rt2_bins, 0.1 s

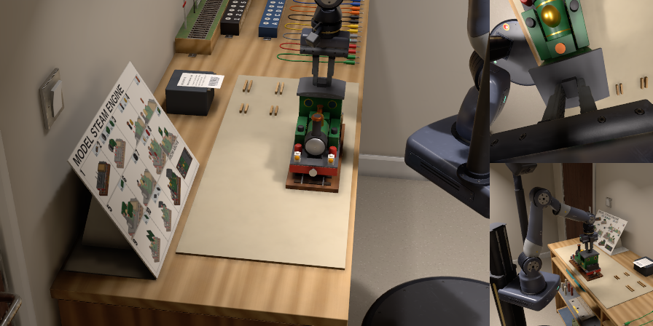R 301 321 1030, 1 2 -100, 66 75 2, 21. Base. Camera -1068 1406 1904, 71 -45 -54, -54 -84 0

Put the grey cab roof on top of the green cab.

0 128 128 127 128 128 128 255 128 128 128
